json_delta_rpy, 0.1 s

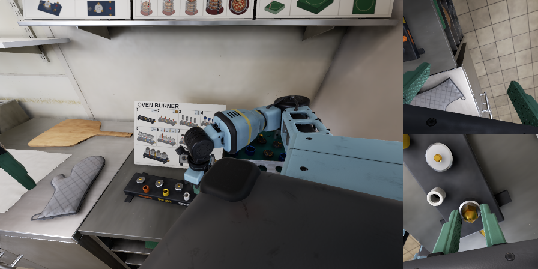R 312 -331 66, 0 0 -100, 17 -99 0, 28. L 431 31 341, 0 0 -100, 0 100 0, 110. Base. Head -55 36. Camera 119 -72 538, 46 -66 -59, -82 -57 0

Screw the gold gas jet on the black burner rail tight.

{"right": {"position": {"x": -0.3, "y": -0.3, "z": 0.1}, "rotation": {"roll": 0.0, "pitch": 0.0, "yaw": -0.1}, "grip": 0.00}}
